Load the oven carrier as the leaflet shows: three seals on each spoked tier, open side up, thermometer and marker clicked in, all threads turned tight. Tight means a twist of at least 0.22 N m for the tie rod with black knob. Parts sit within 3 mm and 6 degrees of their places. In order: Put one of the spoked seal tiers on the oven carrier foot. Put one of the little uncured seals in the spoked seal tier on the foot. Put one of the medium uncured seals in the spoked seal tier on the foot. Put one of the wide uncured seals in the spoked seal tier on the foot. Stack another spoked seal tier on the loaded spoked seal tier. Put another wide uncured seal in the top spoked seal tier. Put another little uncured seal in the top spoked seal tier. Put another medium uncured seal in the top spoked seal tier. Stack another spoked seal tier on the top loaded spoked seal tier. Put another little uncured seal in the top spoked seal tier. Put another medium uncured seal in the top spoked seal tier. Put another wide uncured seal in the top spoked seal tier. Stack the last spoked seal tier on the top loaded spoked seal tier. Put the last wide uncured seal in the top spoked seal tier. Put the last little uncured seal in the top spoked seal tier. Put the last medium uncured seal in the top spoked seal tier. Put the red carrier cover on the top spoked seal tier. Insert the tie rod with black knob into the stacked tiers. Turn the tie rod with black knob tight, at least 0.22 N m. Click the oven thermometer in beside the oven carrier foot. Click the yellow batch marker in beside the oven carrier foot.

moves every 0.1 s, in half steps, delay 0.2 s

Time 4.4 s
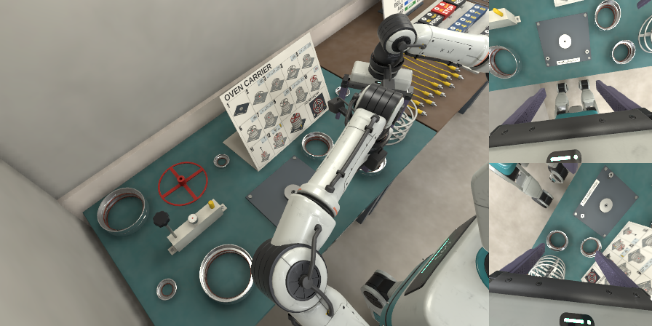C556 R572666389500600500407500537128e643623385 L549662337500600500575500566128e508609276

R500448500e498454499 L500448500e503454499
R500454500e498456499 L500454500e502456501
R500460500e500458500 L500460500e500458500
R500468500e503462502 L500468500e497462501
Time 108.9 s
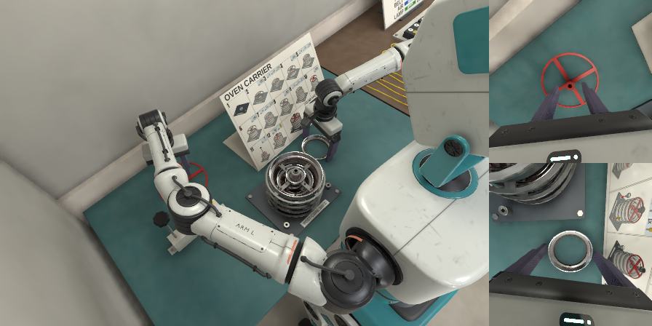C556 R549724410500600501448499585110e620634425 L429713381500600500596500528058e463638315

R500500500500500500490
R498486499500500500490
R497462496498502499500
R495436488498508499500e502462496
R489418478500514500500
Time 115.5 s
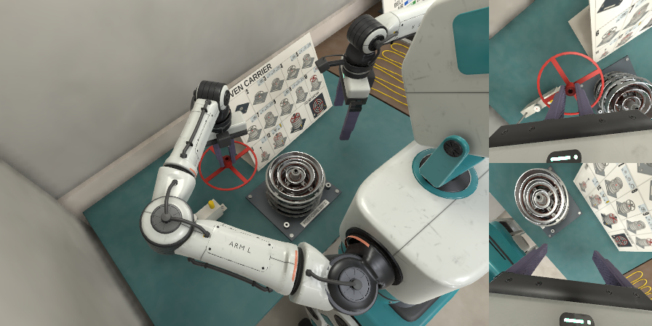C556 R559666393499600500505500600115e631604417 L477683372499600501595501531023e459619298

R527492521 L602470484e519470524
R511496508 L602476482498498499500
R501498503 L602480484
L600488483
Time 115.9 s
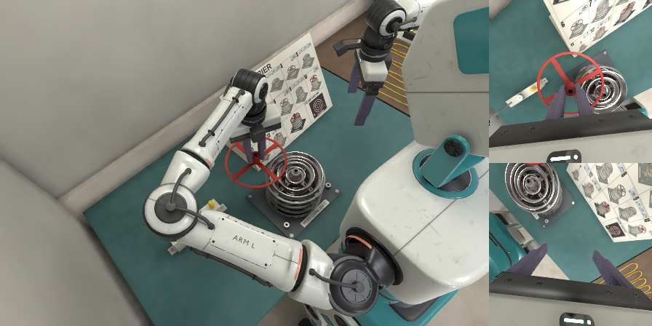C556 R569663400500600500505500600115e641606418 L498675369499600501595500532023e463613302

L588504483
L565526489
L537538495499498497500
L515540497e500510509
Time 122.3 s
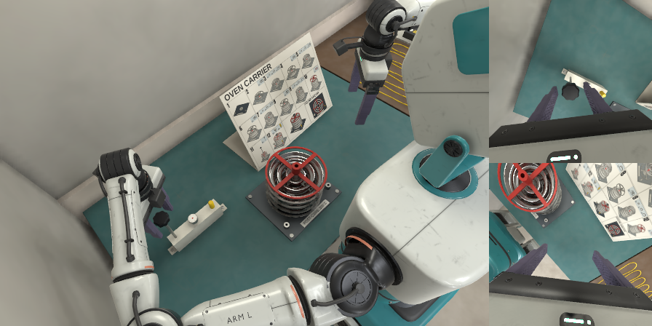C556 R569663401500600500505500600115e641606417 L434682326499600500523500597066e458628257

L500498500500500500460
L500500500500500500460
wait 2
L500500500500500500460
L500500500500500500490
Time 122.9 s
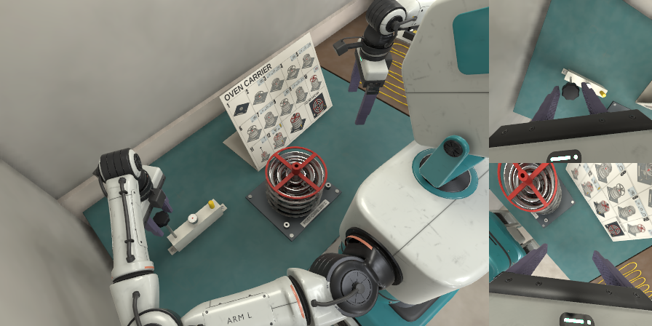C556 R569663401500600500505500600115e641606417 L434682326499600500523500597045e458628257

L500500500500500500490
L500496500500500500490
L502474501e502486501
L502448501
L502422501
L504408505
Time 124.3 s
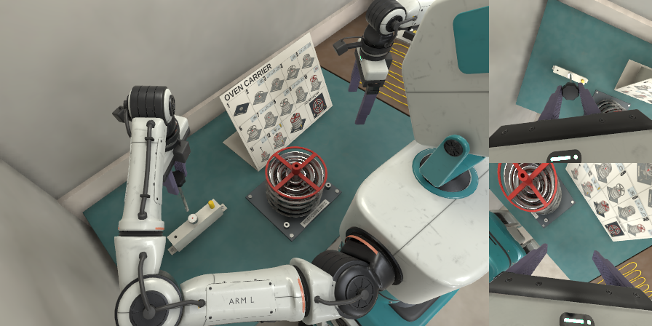C556 R569663401500600500505500600115e641606418 L452653340487599504530501595039e459613268

L589478545508510515500
L591476542507512513500
L592472540503512506500
L590466539500512500500
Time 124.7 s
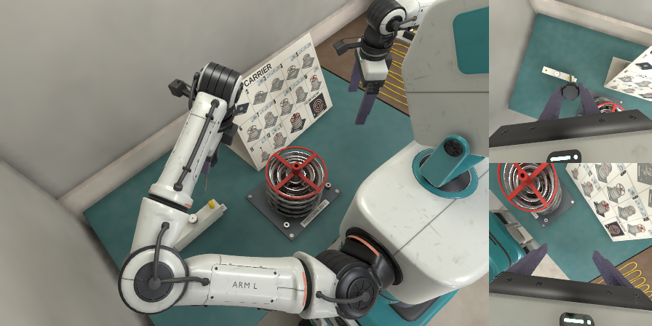C556 R569663401500600500505500600115e641606418 L471648351473596511537500593039e462605277

L591458537496514491500e539448550
L589454534492516482500e545446542
L585452527488514476500e541460547
L584454522485514472500e534478552
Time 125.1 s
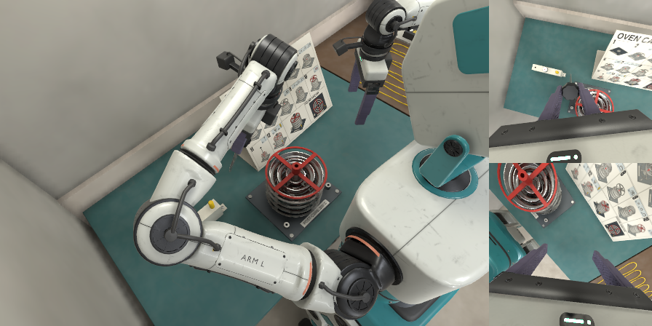C556 R569663401500600500505500600115e641606418 L491641359473596513546501589039e468595289

L589460516485514474500e535484553
L593470509486512479500e537484549
L585490502493508487500
L566510499497506494500
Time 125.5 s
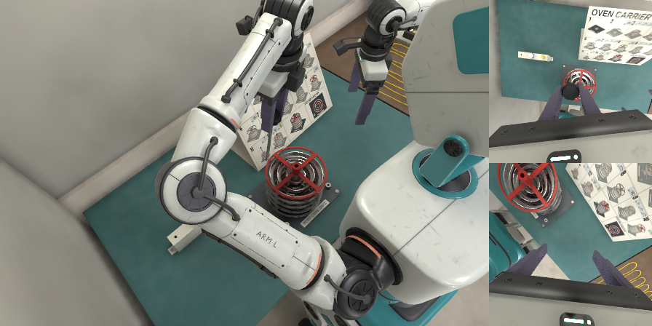C556 R569663401500600500505500600115e641606417 L510631364493600504555500583039e477588301

L538526497
L513530500
L502520501
hold
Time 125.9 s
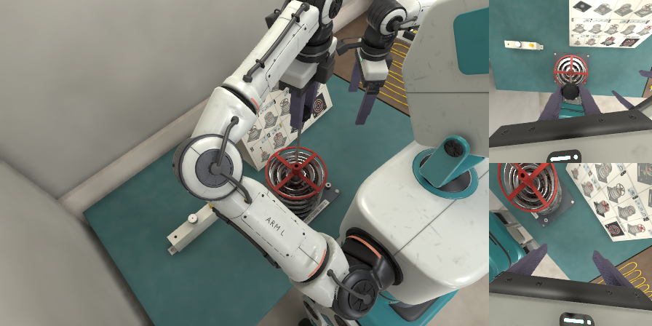C556 R569663401500600500505500600115e641606417 L524632364499600500559500580039e482587307

hold
hold
L498500499
hold
hold
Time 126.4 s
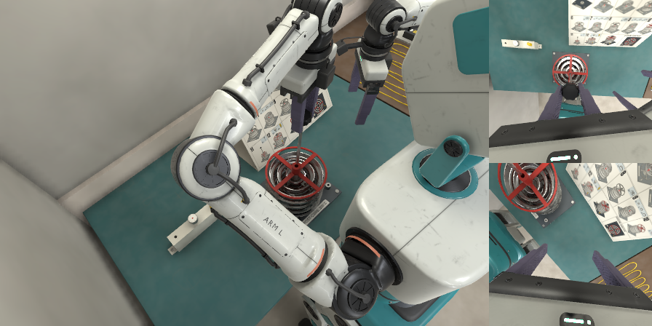C556 R569663401500600500505500600115e641606417 L525635364500600500559500581039e481588307

hold
L500502500
L497508501
L497514501
L498516499
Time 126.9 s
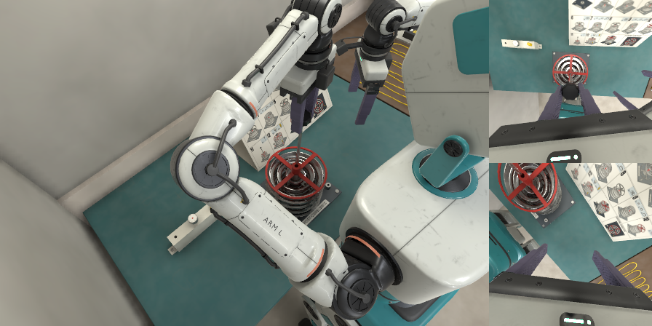C556 R569663401500600500505500600115e641606417 L524635364499600500559500581039e480588307

L500516500
L500512500
L500506500
hold
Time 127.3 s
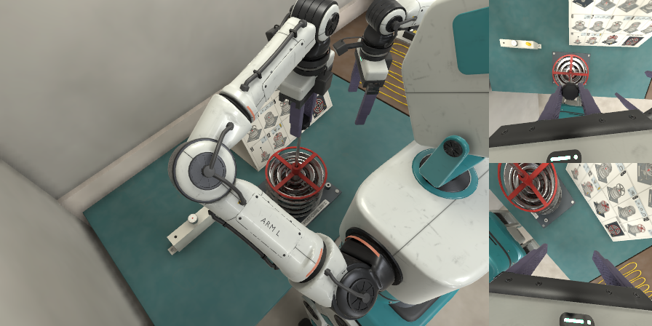C556 R569663401500600500505500600115e641606417 L524639364500600500559500581039e479589307

hold
L499508502501486498500
L497520501501474498500
L497538501500470500500e495500493
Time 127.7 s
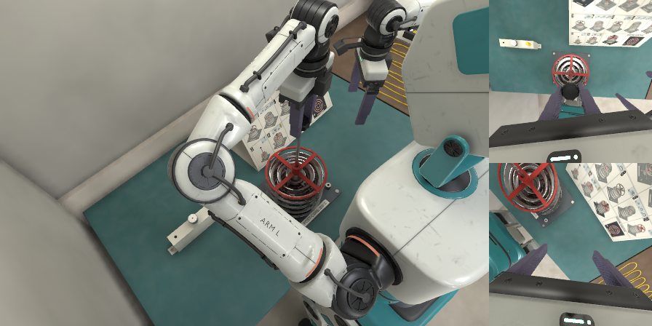C556 R569663401500600500505500600115e641606417 L524639364500600500558500581039e479590307

L500552500500470500500e494504494
L500564500500470500500e490510497
L500570500500470500500e488514501
R500500500 L500572500500470500500e489514503
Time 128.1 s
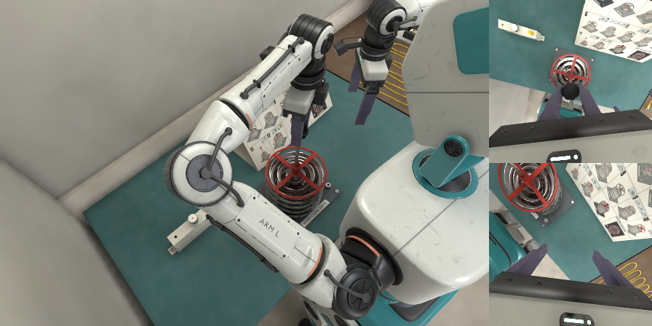C556 R569663401500600500505500600115e641606418 L524649364500600500538500592039e478590306

L500572500500472500500e491514504
L500568500501472498500
L500564500501470498500
L500556500500470500500
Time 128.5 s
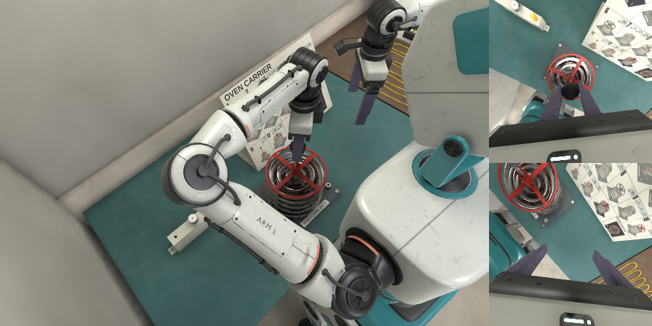C556 R569663401500600500505500600115e641606418 L524665364500600500517500599039e476593306

L501548498500470500500
L501536498500470500500
L498522499500472500500
L500512500500484500500
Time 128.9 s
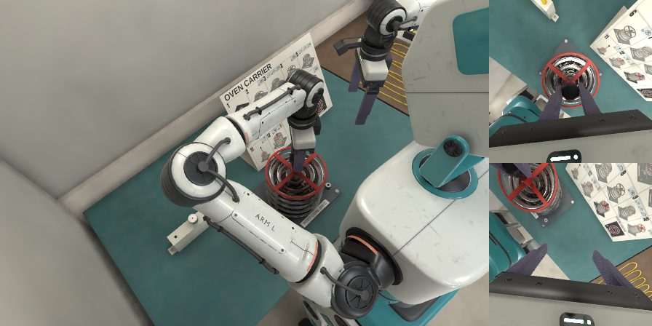C556 R569663401500600500505500600115e641606417 L524677364500600500493500600039e474596308

L500508500
hold
hold
L498502499500550500500e495508502
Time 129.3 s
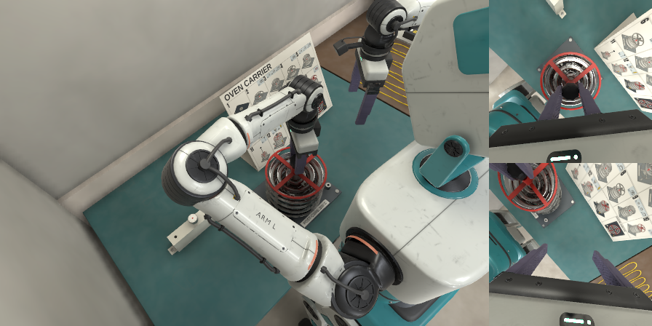C556 R569663401500600500505500600115e641606417 L524679364500600500483500599039e475596309

L498500499502600501500
L498500499502618501500
L498500499500620500500e485530508
L500500500500620500500
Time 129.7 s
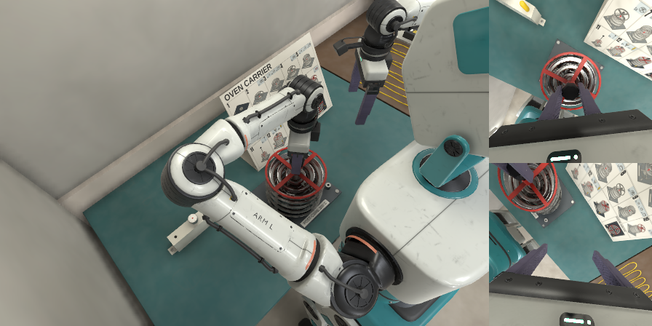C556 R569663401500600500505500600115e641606418 L524679364500600500530500595039e473599310

L500500500502620501500
L500500500500618500500e489528508
L500500500500618500500
L502500501500618500500
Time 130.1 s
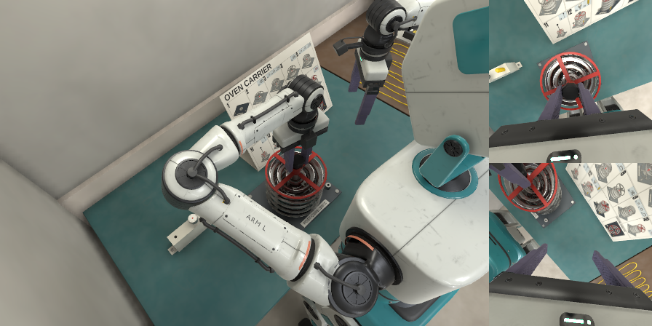C556 R569663401500600500505500600115e641606418 L524679364500600500593500536039e470606312

L502500501500620500500e494524508
L502500501500620500500
L503500499500618500500
L503500499500618500500e496522507
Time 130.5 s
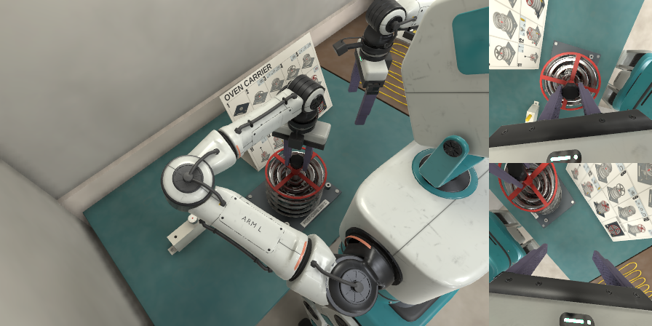C556 R569663401500600500505500600115e641606418 L524679364500600500586500449039e468611314

L503500499500620500500
L504500497500620500500e498520508
L504500497500618500500
L504500497500620500500
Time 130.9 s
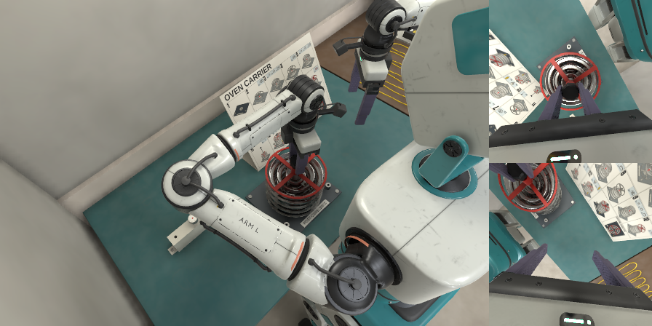C556 R569663401500600500505500600115e641606418 L524679364500600500515500401039e467617315

L502500496500620500500e499520506
L502500496500620500500
L502500496500620500500
L502500496500618500500e498516504
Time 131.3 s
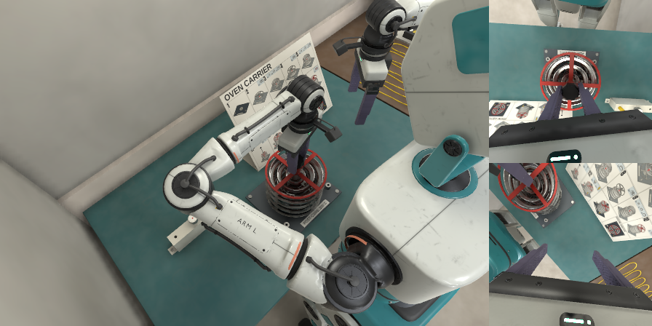C556 R569663401500600500505500600115e641606418 L524679364500600500432500427039e467622316

L500500496500618500500
L500500496500620500500
L500500496500612500500e502516505
L500500496500570500500
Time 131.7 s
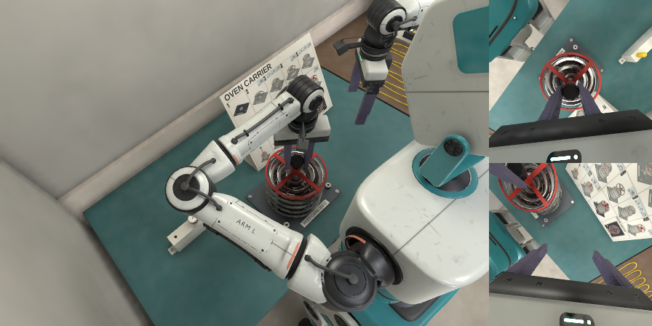C556 R569663401500600500505500600115e641606418 L524679364500600500400500507039e466626318

hold
L500500496500504500500
hold
hold
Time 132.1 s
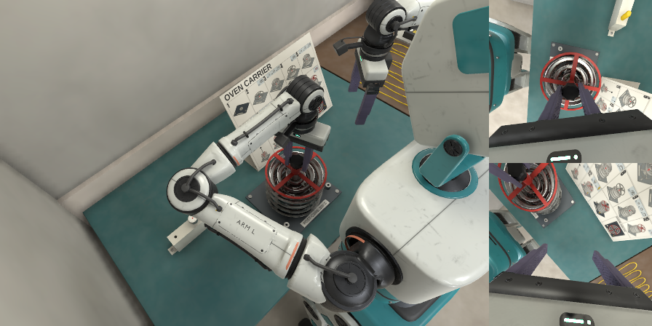C556 R569663401500600500505500600115e641606418 L524679364500600500412500548039e466628318

L500500500500500500500
hold
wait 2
L500500496500496500513
L500502496500492500500
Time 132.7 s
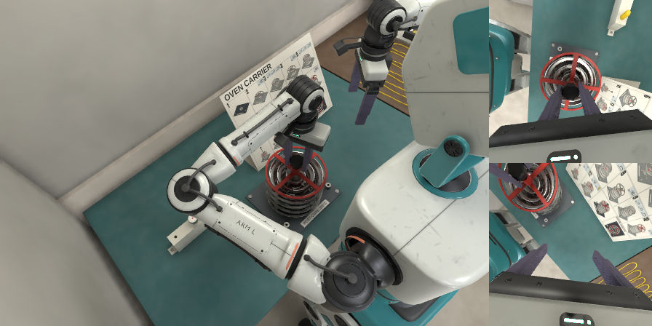C556 R569663401500600500505500600115e641606418 L524679364500600500412500548039e466628318

L501502494500484500500
L500502496500472500500
L500502496500440500500
L502502496500406500500
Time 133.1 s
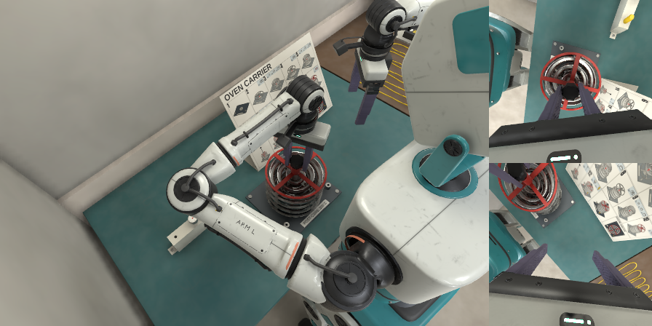C556 R569663401500600500505500600115e641606418 L524679364500600500408500540039e466628318

L502502496500392500500e502482496
L501500498500390500500
L500498500500390500500e501478494
L499500502500390500500
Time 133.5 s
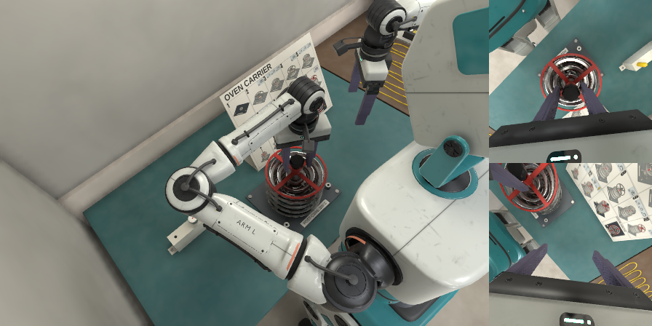C556 R569663401500600500505500600115e641606418 L524680364500600500404500473052e466626318

L499500502500390500500
L500500500500390500500e503478495
L500500500500390500500
L500500500500390500500
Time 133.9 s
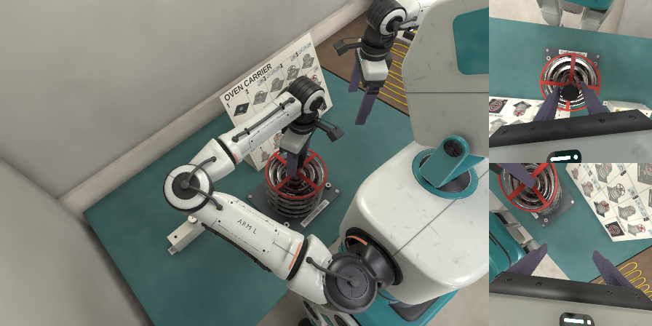C556 R569663401500600500505500600115e641606418 L524680364500600500455500411052e467622316

L500500500500392500500e503480495
L500498500500392500500
L500500500500390500500e504476493
L500500500500390500500
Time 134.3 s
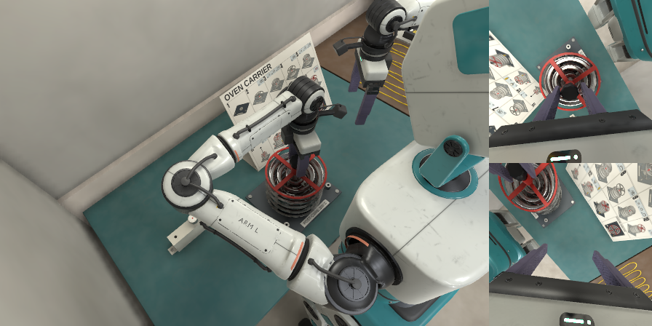C556 R569663401500600500505500600115e641606418 L524680364500600500534500406052e467617315

L500500500500390500500
L502500501500390500500e506474492
L500500500500392500500
L500498500500392500500
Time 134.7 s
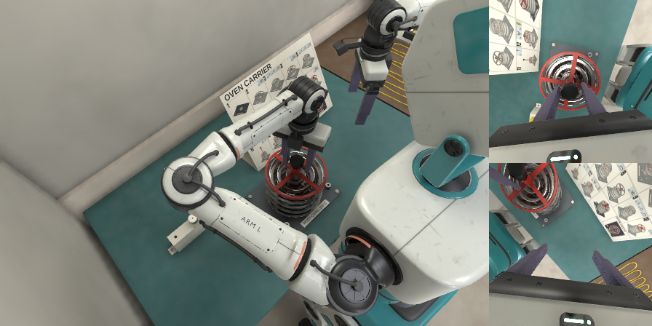C556 R569663401500600500505500600115e641606418 L524680364500600500593500462052e468613314

L500500500501390498500e506474489
L500500500501390498500
L500500500500390500500
L500500500500390500500e513472493
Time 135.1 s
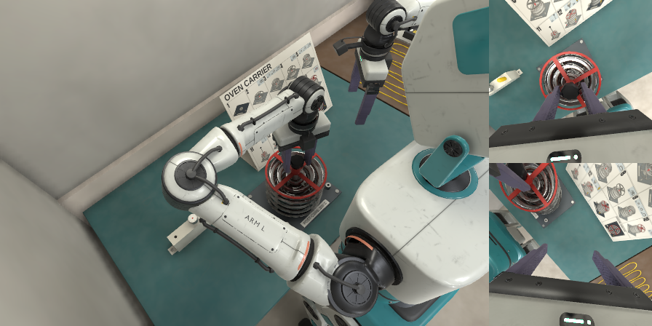C556 R569663401500600500505500600115e641606417 L524680364500600500590500543052e470607312

L500500500500390500500
L501500498500392500500
L500500500500392500500e515470492
L500500500500398500500
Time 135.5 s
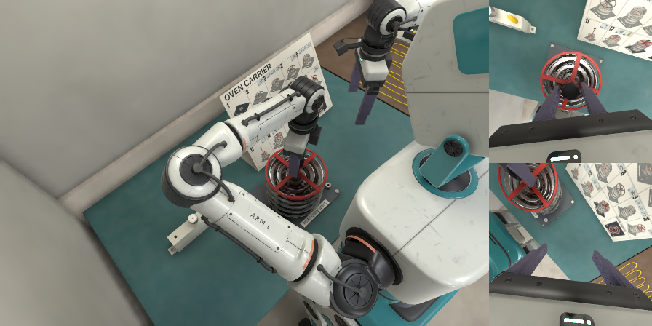C556 R569663401500600500505500600115e641606418 L524680364500600500530500595052e472601311

L500498500500436500500
hold
hold
L500500500501500498500
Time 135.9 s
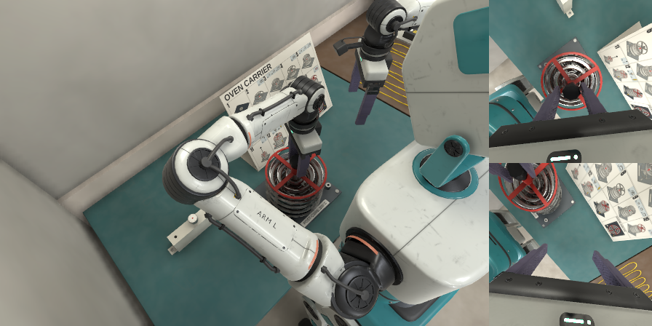C556 R569663401500600500505500600115e641606418 L524680364500600499472500596052e475596310

hold
hold
L501500503502502501460
L501500503501506503460
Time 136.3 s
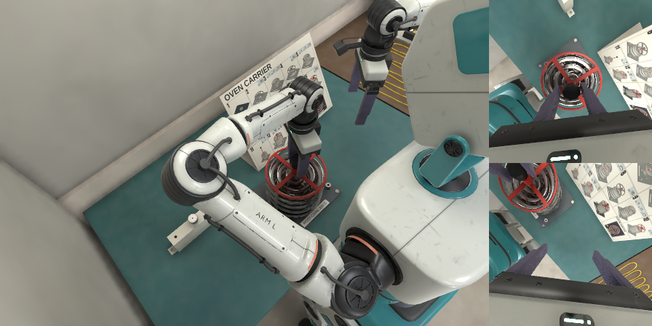C556 R569663401500600500505500600115e641606418 L524680364500600500471500596052e475596309

L500500500499516502460
L500500500500528500460
L501500498498560499490
L501500498498592499490e487524507
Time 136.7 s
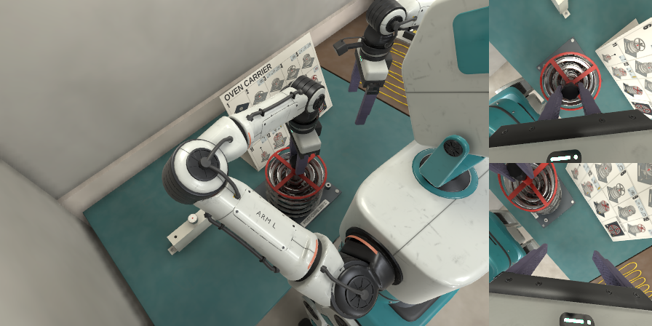C556 R569663401500600500505500600115e641606418 L524680364499600500480499598040e475596310

L501502498498606499490
L501502498498610499500
L501502498498610499500e489526508
L501502498498610499500
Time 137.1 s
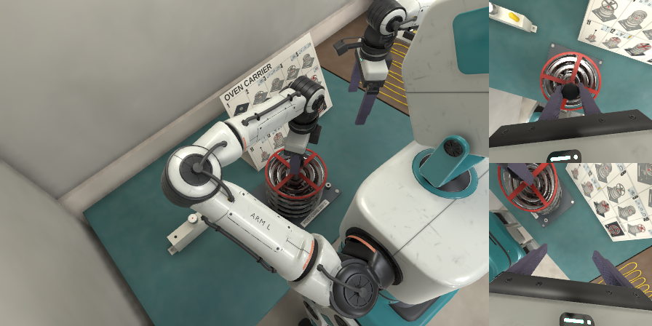C556 R569663401500600500505500600115e641606418 L524680364500600500546500589039e472601311

L501502498497610501500
L500502500499610502500
L500502500499610502500e495522509
L502502501499610502500
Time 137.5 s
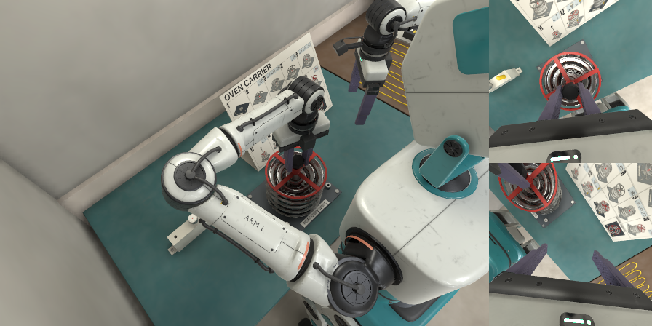C556 R569663401500600500505500600115e641606418 L524680364500600501596500526039e470607312

L503502499499610502500
L503502499499610502500e497518510
L503502499499610502500
L503502499499610502500
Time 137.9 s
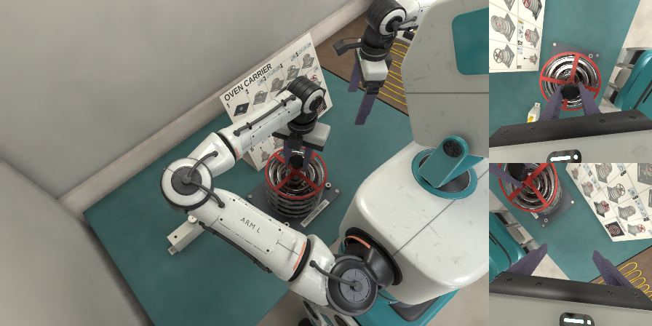C556 R569663401500600500505500600115e641606417 L524680364500600500585500447039e468613314

L503502499499610502500
L503502499499610502500e497514505
L503502499500610500500
L503502499500610500500
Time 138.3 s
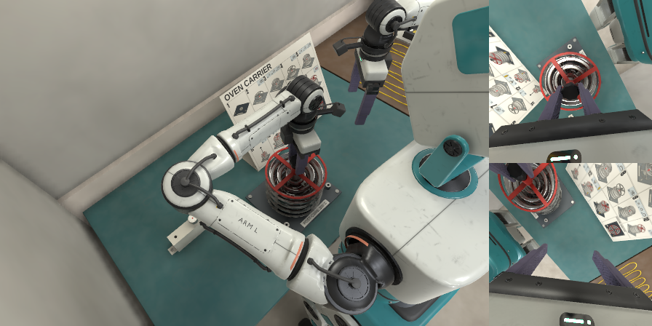C556 R569663401500600500505500600115e641606418 L524680364500600500518500402039e467618315

L503502499500610500500
L504502497500610500500e501516507
L504502497500610500500
L504502497500610500500
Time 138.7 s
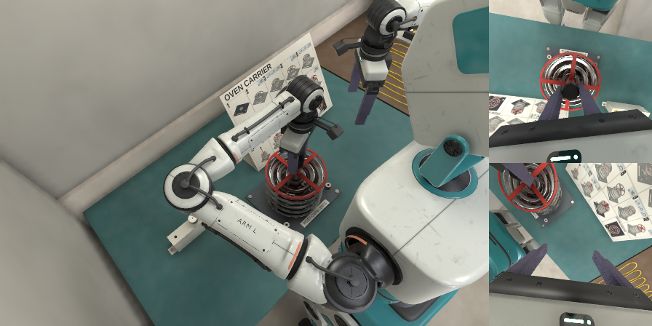C556 R569663401500600500505500600115e641606418 L524680364500600500440500420039e467622317

L504502497500610500500e498516504
L502502496500610500500
L502502496500610500500
L502502496500604500500
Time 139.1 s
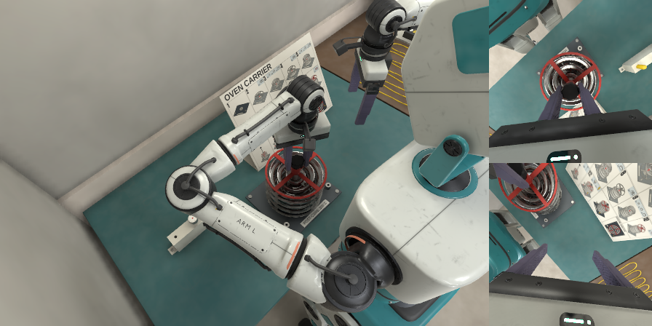C556 R569663401500600500505500600115e641606418 L524680364500600500401500490039e467626318

L502502496500564500500
L502502496500522500500
L502502496500504500500
hold
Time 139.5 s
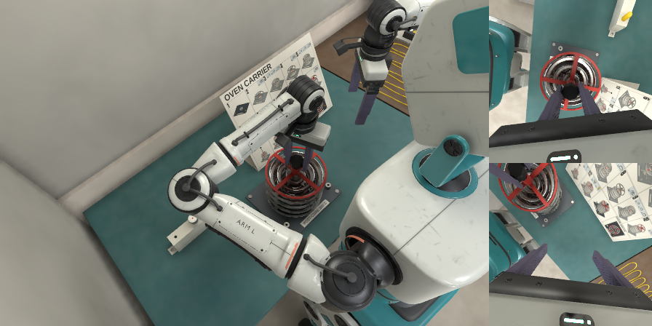C556 R569663401500600500505500600115e641606418 L524680364500600500412500547039e467629319

L500500500
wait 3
L501500498500496500512
L502502496500494500500
L502502496500486500500
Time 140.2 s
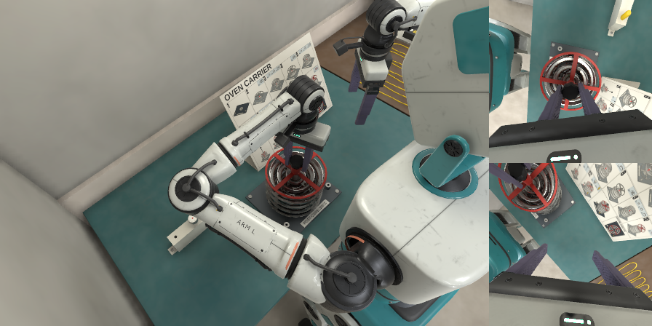C556 R569663401500600500505500600115e641606418 L524680364500600500412500547039e467629319

L502502496500472500500
L502502496500440500500
L500500500500408500500
L500498500500392500500e498480492
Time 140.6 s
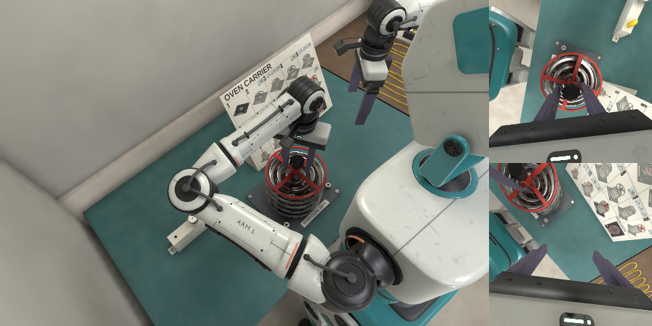C556 R569663401500600500505500600115e641606418 L524680364500600500405500532051e467629319

L500500500500390500500
L500500500502390501500
L500500500500390500500
L500500500500390500500e501478494
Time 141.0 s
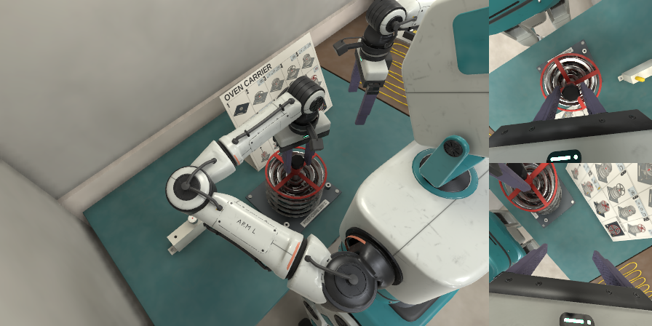C556 R569663401500600500505500600115e641606418 L524680364500600500411500454051e466626318

L500500500500390500500
L500498500500390500500
L500500500500390500500e501480494
L500500500500392500500
